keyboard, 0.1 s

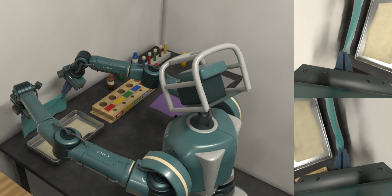R -346 873 1247, -49 87 10, -73 -46 50, 2. L -476 870 1068, -26 86 43, 72 47 -50, 2. Base. Camera 1031, 2 58 81, 100 -4 0

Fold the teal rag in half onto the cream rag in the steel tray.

R> f4 x2 L> f4 x2
